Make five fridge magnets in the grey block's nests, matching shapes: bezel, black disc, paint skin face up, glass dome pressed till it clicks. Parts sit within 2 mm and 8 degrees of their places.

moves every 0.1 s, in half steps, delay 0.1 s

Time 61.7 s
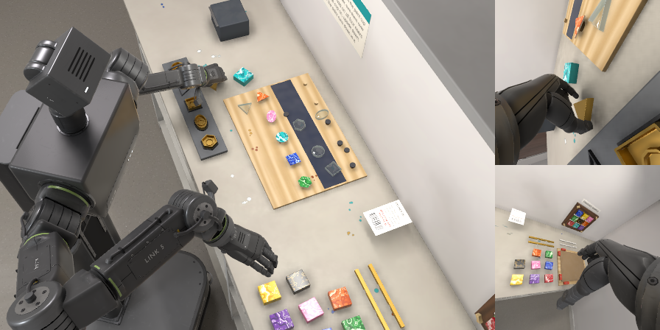C559 R501771364500600500597500476080t513490603i518589604m503590605r489590602l476588586e423723317 L470879565482587547407500463032t513492605i512430605m505464563r492466556l482467551e388824511

Lt500496500i500505500
Lt500496500i500505500
Lt500496500i500505500
Lt500496500i500506500
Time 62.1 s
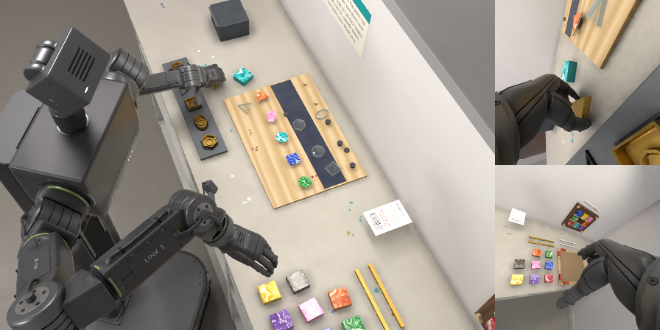C559 R501771363500600500597500476080t513490603i518589604m503590605r489590602l476588586e423723317 L469880566482586547407500463023t512486605i513437605m505464563r492466556l482467551e388825511

Lt500495500i500506500
Li500506500
Lt500495500i500506500
Lt500495500i500507500
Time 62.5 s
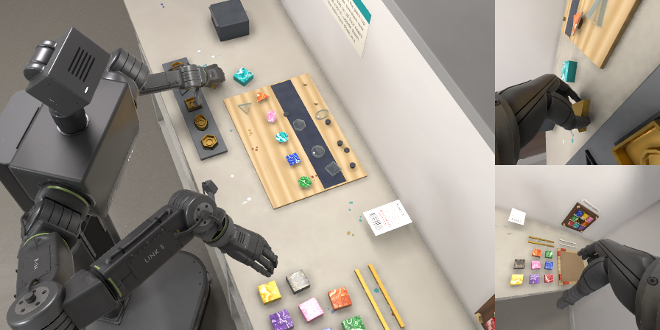C559 R501771363500600500597500476080t513490603i518589604m503590605r489590602l476588586e423723317 L469880566482586547407500463018t512483605i513442606m505464563r492466556l482467551e388825511

Lt501494500i501507500
Lt501494500i501508500
Lt500494499i501508499
Lt500498500i501506499
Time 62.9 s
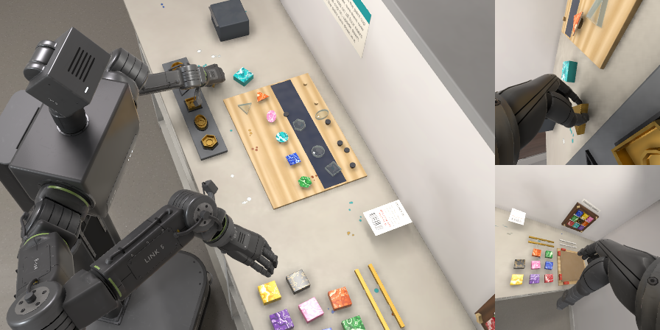C559 R501771363500600500597500476080t513490603i518589604m503590605r489590602l476588586e423723317 L469880566482586547407501463009t512477605i513448606m505464563r492466556l482467551e388825511

Lt500494498i501508497m500500498r500500498l500500499
Lt500493498i501508497m500500497l500500498
L501492498i501506498r500500497l501500498
L504474491t500498500i500501500m500500497l501500498
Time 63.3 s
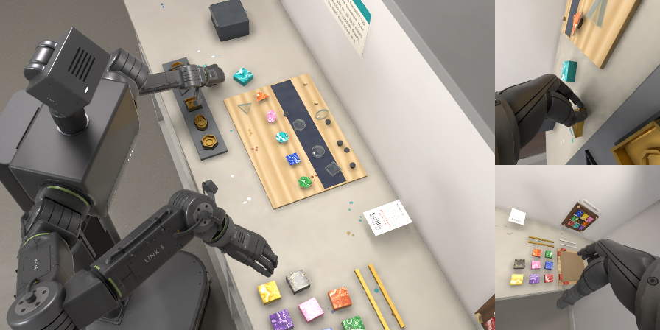C559 R501771364500600500597500476080t513490603i518589604m503590605r489590602l476588586e423723317 L469880566482586547407500463000t513470603i514458604m505463561r492466554l482467549e388825511

L502460488t500503501i499496501m500500498
L502452490497498497500t500514502i498483503m500500501r500500501l500500501
L497456497490496492500t500525501i498470502r500500502
L497468503480492486500t500525500i498470500m500500502
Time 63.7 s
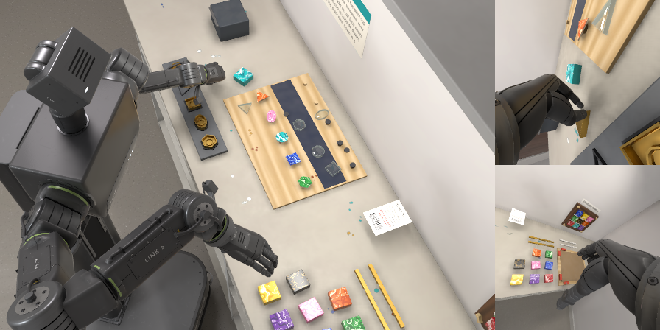C559 R501771363500600500597500476080t513490603i518589604m503590605r489590602l476588586e423723317 L470874564482587546407501462009t513477605i513448606m505464560r492466553l482467549e386823512

L492482510471488480500i500480499m500500502r500500502l500500501
L492490514467486474500m500500502r500500501
L489494517463486473500t500503500
L488496519462484470500
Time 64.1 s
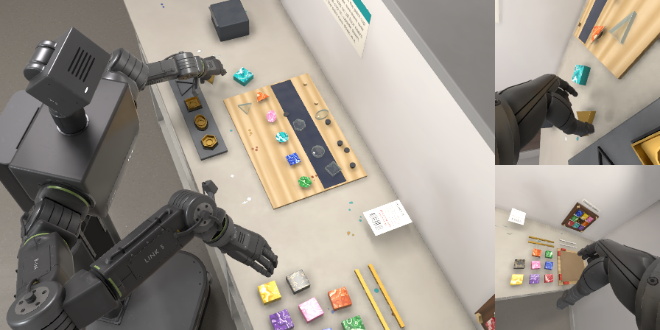C559 R501771364500600500597500476080t513490603i518589604m503590605r489590602l476588586e423723317 L469872565490594531410505456042t513498604i512423606m505464562r492466555l482467550e384820514

L488496521460484470500
L485496522460484470500
L484496524462484470500
L484498526462484470500
